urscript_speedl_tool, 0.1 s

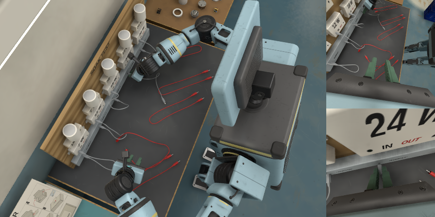R -147 1371 729, -49 84 22, 40 -1 92, 11. L -96 1154 234, 18 77 61, 95 2 -30, 24. Base. Camera 1446, 1 93 36, 100 -1 0

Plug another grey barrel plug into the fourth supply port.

speedl(in_tool([0.045, -0.001, 0.024, 0.00, 0.09, 0.00]), a=5) # right
rq_move(255) # right
speedl(in_tool([0.000, 0.000, 0.000, 0.00, 0.00, 0.00]), a=5) # left
rq_move(199) # left
set_base([0.000, 0.000, 0.00])
